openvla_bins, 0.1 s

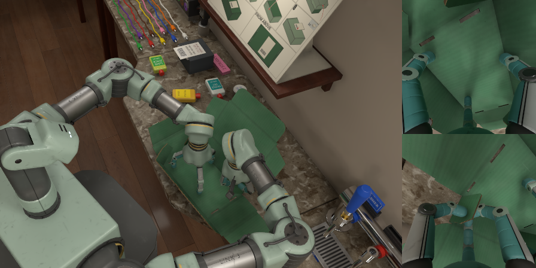R 114 158 1201, 6 54 84, -67 -60 44, 0, tips 0 -13 129, 2 3 133, -7 2 133. L -18 125 1268, -6 63 77, 74 -49 46, 129, tips 0 69 146, 65 -37 145, -62 -39 145. Base. Camera 1075, 7 -63 -77

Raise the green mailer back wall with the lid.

127 129 129 128 128 128 24 128 128 128 128 128 128 128 128 128 128 128 128 128 128 128 205 128 128 128 128 128 128 128 128 128 128 128 128
